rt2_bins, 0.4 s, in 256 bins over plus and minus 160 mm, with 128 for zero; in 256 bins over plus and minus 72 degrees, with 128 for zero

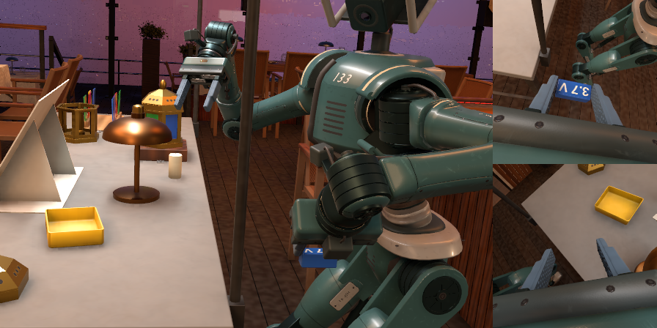R 406 -125 276, 31 61 -73, 85 -52 -7, 64. L 245 441 163, -3 -75 -66, -100 3 1, 51. Base. Camera 477 1239 485, -14 -96 -24, -99 13 6

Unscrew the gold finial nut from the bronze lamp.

0 134 123 134 105 141 119 106 119 137 134 128 127 133 160 128 128 128
